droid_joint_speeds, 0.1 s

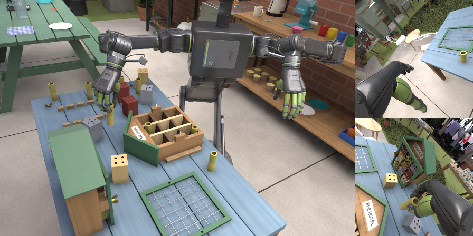R joints 83 78 -64 102 65 -83 46, 490 -462 218, 1 0 -100, 91 -42 1, 18, tips 17 31 125, 22 64 125, 3 65 125, -10 40 66, -21 39 60. L joints 107 45 -84 109 -105 87 -116, 501 161 267, 0 0 -100, -100 0 0, 96, tips 15 12 123, 21 -106 124, 4 -106 125, -13 -107 122, -28 -104 102. Torso joints 360. Base. Camera 1280 -285 771, -80 7 -60, 3 100 8

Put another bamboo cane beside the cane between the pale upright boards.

[0.11, -0.26, -0.06, 0.55, -0.14, -0.50, 0.84, 0.96, 0.000, 0.000, 0.000, 0.000, 0.000, 0.000, 0.000, 0.000, 0.000, 0.000, 0.000, 0.000, 0.000, 0.000, 0.000, 0.00, 0.00, 0.00, 0.00, 0.00, 0.00, 0.00, 0.00, 0.000, 0.000, 0.000, 0.000, 0.000, 0.000, 0.000, 0.000, 0.000, 0.000, 0.000, 0.000, 0.000, 0.000, 0.000, 0.000, 0.000, 0.000, 0.00]
